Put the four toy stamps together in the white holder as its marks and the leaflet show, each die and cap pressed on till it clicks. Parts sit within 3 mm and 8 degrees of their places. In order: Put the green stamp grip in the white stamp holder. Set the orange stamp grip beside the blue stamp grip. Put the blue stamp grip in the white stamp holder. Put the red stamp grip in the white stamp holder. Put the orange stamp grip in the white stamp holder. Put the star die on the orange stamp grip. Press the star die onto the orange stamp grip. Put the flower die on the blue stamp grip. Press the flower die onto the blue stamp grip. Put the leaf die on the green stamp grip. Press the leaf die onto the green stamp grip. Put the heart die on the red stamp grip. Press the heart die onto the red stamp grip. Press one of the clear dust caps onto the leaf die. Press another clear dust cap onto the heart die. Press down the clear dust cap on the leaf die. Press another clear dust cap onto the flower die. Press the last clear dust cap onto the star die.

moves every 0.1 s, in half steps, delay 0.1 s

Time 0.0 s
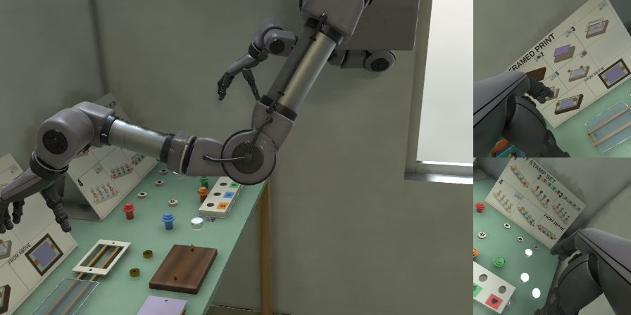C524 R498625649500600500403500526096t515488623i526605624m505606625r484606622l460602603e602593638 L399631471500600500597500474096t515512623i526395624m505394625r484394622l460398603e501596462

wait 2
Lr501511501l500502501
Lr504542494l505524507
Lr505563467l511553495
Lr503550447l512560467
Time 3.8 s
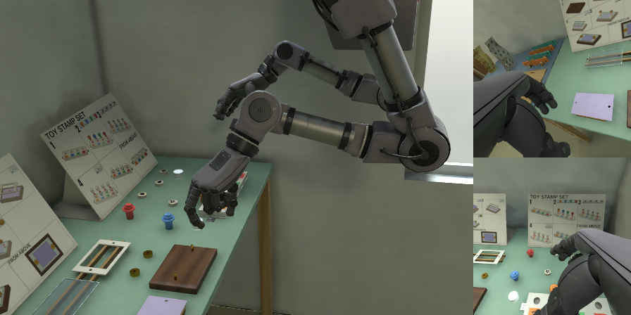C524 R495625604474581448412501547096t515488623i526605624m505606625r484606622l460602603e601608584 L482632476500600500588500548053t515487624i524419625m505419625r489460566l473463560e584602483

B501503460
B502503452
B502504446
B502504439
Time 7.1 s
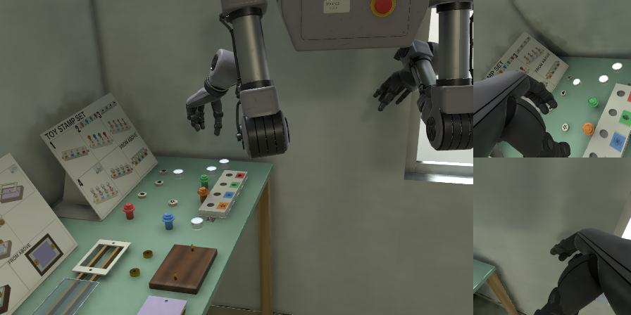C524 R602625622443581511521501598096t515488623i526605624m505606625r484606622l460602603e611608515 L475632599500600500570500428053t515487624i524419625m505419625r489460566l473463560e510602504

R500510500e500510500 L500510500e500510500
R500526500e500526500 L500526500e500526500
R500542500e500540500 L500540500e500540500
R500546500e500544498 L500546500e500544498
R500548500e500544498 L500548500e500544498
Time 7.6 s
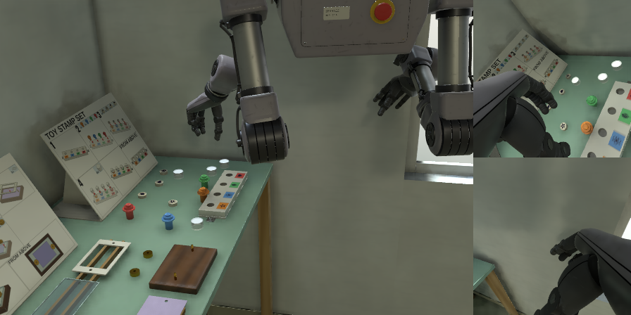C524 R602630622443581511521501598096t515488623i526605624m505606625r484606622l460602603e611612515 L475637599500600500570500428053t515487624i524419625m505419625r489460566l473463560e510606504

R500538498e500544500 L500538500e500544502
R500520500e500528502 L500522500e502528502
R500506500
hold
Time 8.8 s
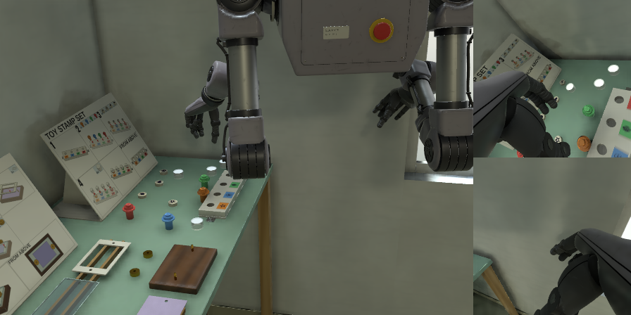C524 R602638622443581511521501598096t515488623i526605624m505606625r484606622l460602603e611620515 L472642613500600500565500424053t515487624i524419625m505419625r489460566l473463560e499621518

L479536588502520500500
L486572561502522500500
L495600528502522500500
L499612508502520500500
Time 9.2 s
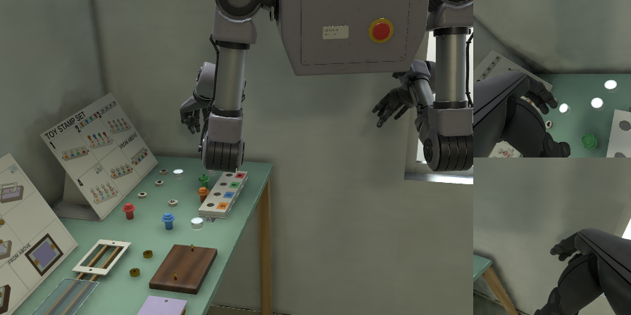C524 R602638622443581511521501598096t515488623i526605624m505606625r484606622l460602603e611620515 L467649632500600500553501415053t515487624i524419625m505419625r489460566l473462560e486622532

L502612498502516500500
L502606496502514500500
L502582496
L502562496502504500500
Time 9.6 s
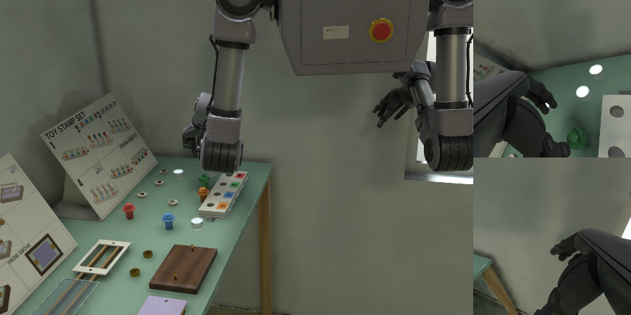C524 R602638622443581511521501598096t515488623i526605624m505606625r484606622l460602603e611620515 L467670633499600501543501410053t515487624i524419625m505419625r489460566l473462560e486622530

L502534496
L502516498
L500506498
hold
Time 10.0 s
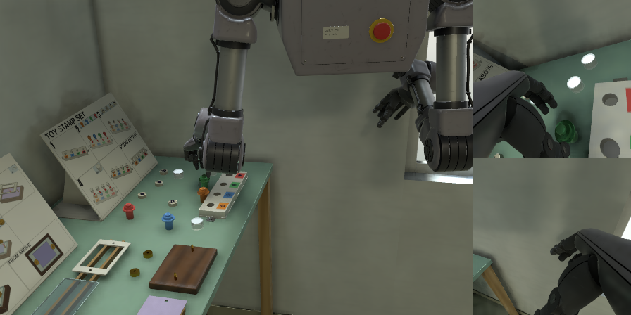C524 R602638622443581511521501598096t515488623i526605624m505606625r484606622l460602603e611620515 L467679633499600501541502409053t515487624i524419625m505419625r489460566l473462560e487622530

hold
L500518500t500496500i500503500m500503500
L498534500t500495500i500505500m500505500
L500538500t500495500
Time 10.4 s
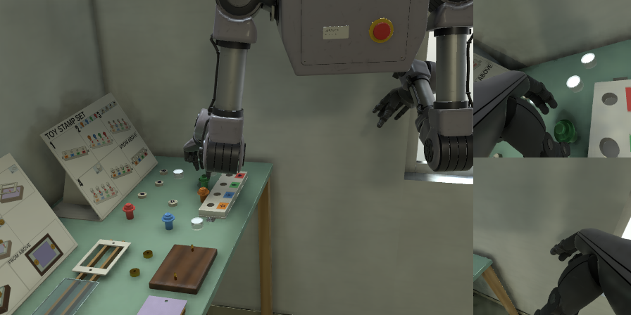C524 R602638622443581511521501598096t515488623i526605624m505606625r484606622l460602603e611620515 L467680633499600502541502409052t515487624i524420625m505419625r489460566l473462560e488622530

L500528500t500496500i500505500m500505500
L500516500t500496500i500505500m500505500
Li500505500
Lt500497500i500505500m500504500
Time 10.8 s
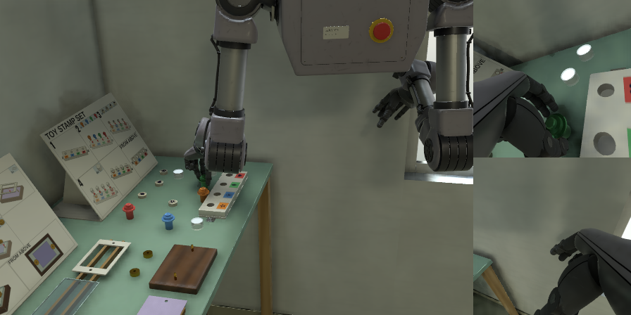C524 R602638622443581511521501598096t515488623i526605624m505606625r484606622l460602603e611620515 L467686633499600501541502409040t515481624i523426625m505426625r489460566l473462560e488623531

Lt500496500i500505500m500504500
Li500505500m500504500
L500498500t500501500i500499500m500505500
L500482500t500496499i500502499m500501499l500500499
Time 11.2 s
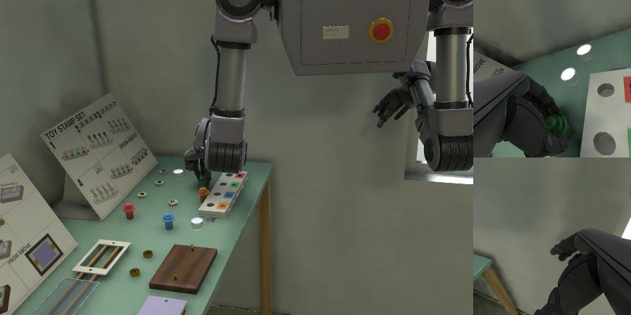C524 R602638622443581511521501598096t515488623i526605624m505606625r484606622l460602603e611620515 L467686633499600502541502409033t515479624i522431626m505431625r489460566l473462560e488623531

L504464499t501486497i500506498m500504498r500500498l500500498
L523450491t502478495i499510498m500507497r500500497l500500497
L547448482r500500497
L564468476t502480495i499511497m500509497r500500497l500500498
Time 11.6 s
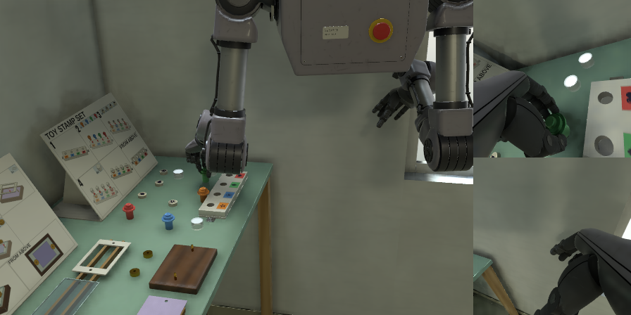C524 R601638622443581511521501598096t515488623i526605624m505606625r484606622l460602603e611620515 L470679632499600502541502409030t515476624i522431625m505431625r489460564l473462558e489622529

L566490476t502479494i499512497m500510497r500500497l500500498
L549510482r500500497l500500498
L530518490r500500497l500500498
L513518496r500499497l500500498
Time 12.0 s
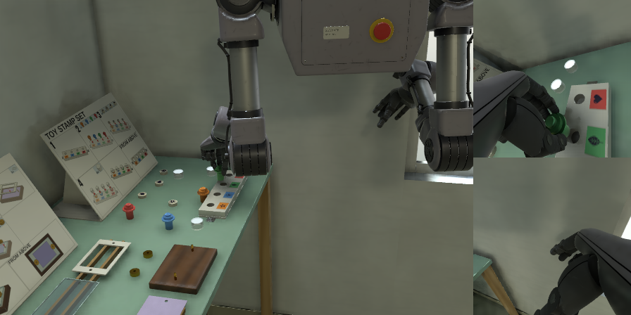C524 R602638622443581511521501598096t515488623i526605624m505606625r484606622l460602603e611620515 L481677628499600502541502409030t515476624i522432625m505432625r489460560l473462555e502622525

L504512499
Lr500499498l500499498
hold
hold
L500502498500500498500r500499499l500499499
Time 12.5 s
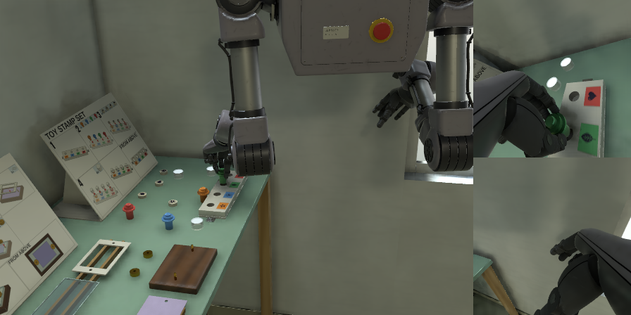C524 R602638622443581511521501598096t515488623i526605624m505606625r484606622l460602603e611620515 L482679627499600502541502409030t515476624i522431625m505431625r488458557l473462552e504622524

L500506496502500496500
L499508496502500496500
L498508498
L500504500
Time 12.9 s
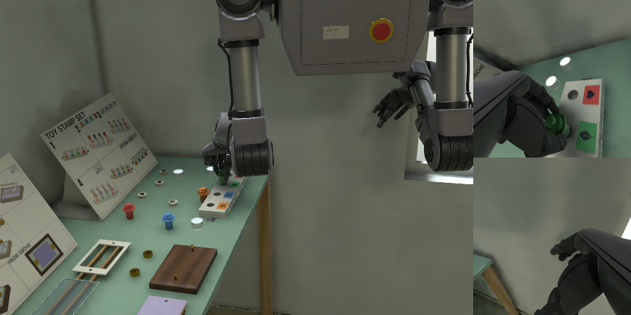C524 R602638622443581511521501598096t515488623i526605624m505606625r484606622l460602603e611620515 L482680627501600503541502409030t515476624i522431625m505431625r488458556l472461552e503622523

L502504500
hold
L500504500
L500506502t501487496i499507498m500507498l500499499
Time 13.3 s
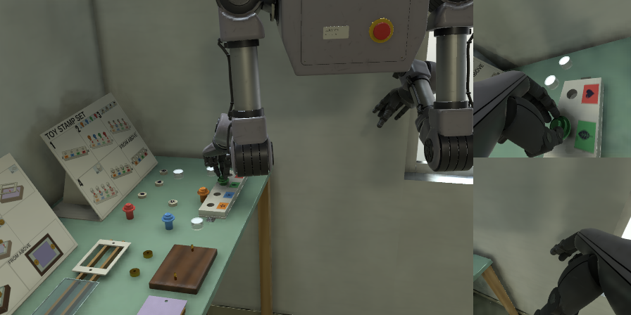C524 R602638622443581511521501598096t515488623i526605624m505606625r484606622l460602603e611620515 L483681627501600503541502409007t517462620i522440623m505439623r488457556l472461552e503622523

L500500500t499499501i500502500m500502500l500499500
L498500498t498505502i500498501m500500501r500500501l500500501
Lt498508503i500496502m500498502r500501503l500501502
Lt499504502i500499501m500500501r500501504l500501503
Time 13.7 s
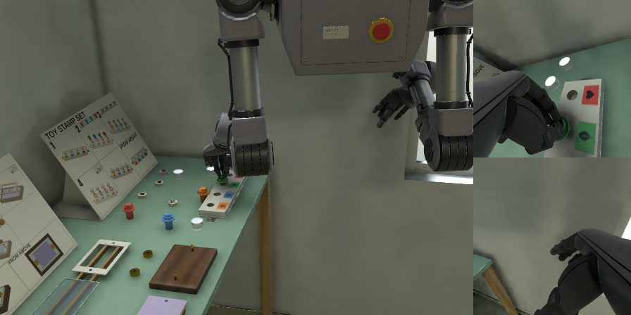C524 R602638622443581511521501598096t515488623i526605624m505606625r484606622l460602603e611620515 L483681627501600503541502409007t516462621i521442623m505440623r488458556l472460552e503622523

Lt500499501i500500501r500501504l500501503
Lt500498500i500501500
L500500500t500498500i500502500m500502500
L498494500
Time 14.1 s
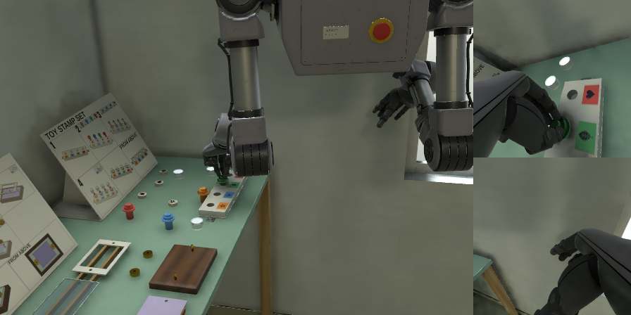C524 R602638622443581511521501598096t515488623i526605624m505606625r484606622l460602603e611620515 L483681627501600503541502409010t516465623i522441624m505440624r488459561l473461555e503622523

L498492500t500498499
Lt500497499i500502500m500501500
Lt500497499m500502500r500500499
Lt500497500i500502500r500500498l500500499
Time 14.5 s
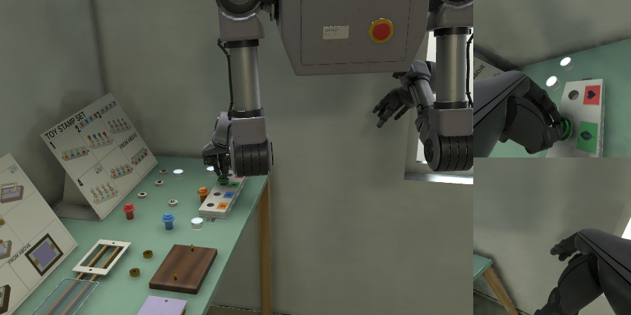C524 R602638622443581511521501598096t515488623i526605624m505606625r484606622l460602603e611620515 L482680627501600503541502409005t516463622i521443624m505442624r488459561l473461555e503622523

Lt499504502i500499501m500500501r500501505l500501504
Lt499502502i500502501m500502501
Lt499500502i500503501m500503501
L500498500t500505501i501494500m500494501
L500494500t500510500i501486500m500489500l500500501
